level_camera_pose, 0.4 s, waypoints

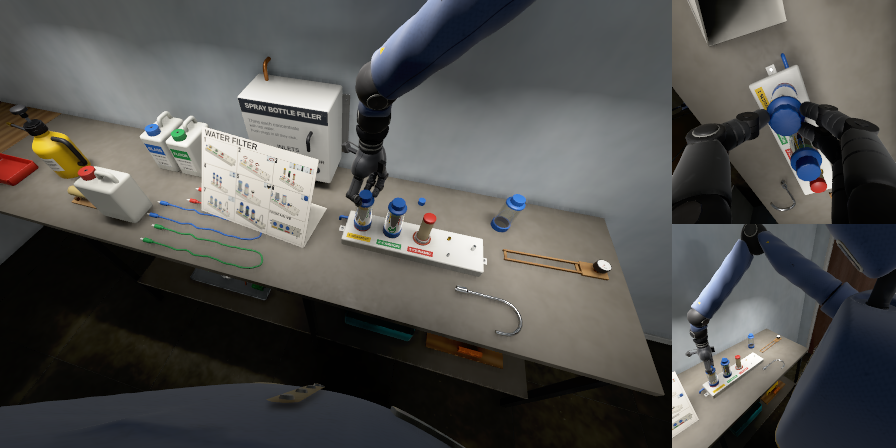R 85 640 595, 0 100 1, 67 -1 75, 38, tips 0 -31 176, 15 30 178, -15 30 178. Base. Camera 825, 0 80 61, 100 0 0
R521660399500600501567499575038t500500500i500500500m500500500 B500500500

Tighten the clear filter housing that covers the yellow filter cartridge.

R521660399500600501541499591019t500522491i500481494m500482494
